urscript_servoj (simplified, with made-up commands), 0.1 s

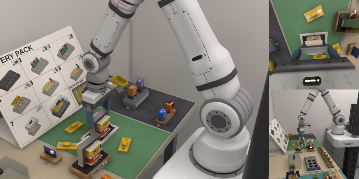R joints -3 28 125 -1 27 -1, 484 22 73, 1 -1 -100, -9 100 -1, 84. Torso joints 554. Base. Camera -185 771 820, 48 -69 -54, -81 -58 2
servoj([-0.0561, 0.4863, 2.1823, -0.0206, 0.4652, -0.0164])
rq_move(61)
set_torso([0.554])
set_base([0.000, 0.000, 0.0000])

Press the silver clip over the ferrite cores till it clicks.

servoj([-0.0574, 0.4769, 2.1796, -0.0240, 0.4807, -0.0125])
rq_move(83)
set_torso([0.555])
set_base([0.000, 0.000, 0.0005])
